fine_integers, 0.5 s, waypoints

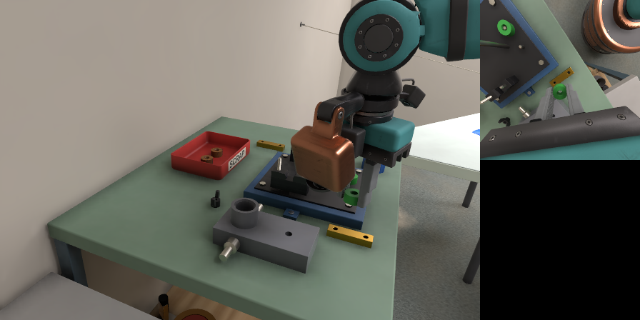R 610 160 934, -1 -8 -100, -99 15 0, 24. Camera 467 611 1190, 56 -71 -43, -77 -63 4
61030,15951,93398,20115,-23334,768,2432

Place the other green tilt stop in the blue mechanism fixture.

65105,6823,92039,28427,-12470,1129,1180
